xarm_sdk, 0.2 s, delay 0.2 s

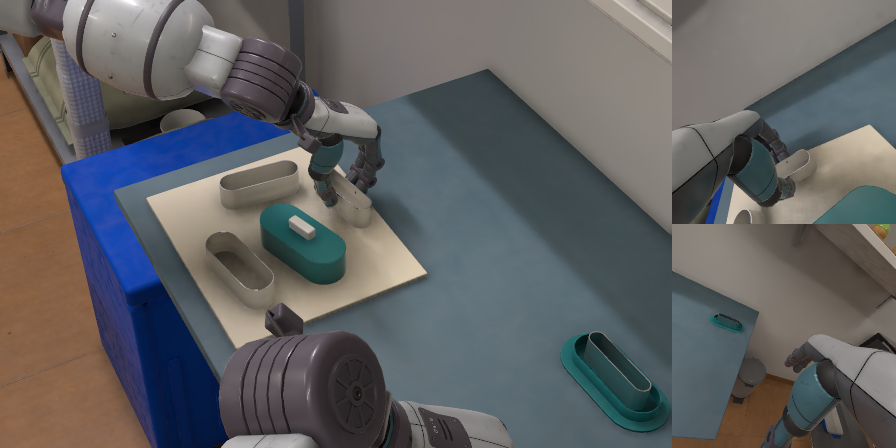R 718 -186 254, 0 0 -100, 100 0 0, 119, tips 21 -14 152, 30 130 154, 6 130 155. L 766 468 43, -1 0 -100, -89 -45 1, 26, tips 22 -34 153, 30 -81 154, 6 -81 154. Base. Camera 544 -624 1025, 14 71 -69, 98 -19 0
right.set_servo_cartesian([718.0, -186.0, 253.9, 180.0, 0.0, 90.0])
right.set_gripper_position(850)
right.move_thumb(21.3, -13.6, 151.9)
right.move_index(30.0, 129.6, 153.6)
right.move_middle(5.7, 130.2, 154.5)
left.set_servo_cartesian([765.7, 468.4, 43.3, 179.6, 0.0, -63.4])
left.set_gripper_position(186)
left.move_thumb(21.6, -34.3, 153.1)
left.move_index(30.1, -80.6, 154.3)
left.move_middle(6.1, -80.8, 154.5)
base.move(0.0, 0.0, 0.0)

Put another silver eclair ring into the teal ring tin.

right.set_servo_cartesian([718.1, -186.0, 253.8, 180.0, 0.0, 90.0])
left.set_servo_cartesian([767.2, 467.2, 61.7, 179.6, 0.0, -63.4])
left.set_gripper_position(73)
left.move_thumb(22.7, -45.7, 150.4)
left.move_index(29.2, -73.5, 152.3)
left.move_middle(5.7, -76.5, 152.8)
base.move(0.1, 0.1, 0.0)
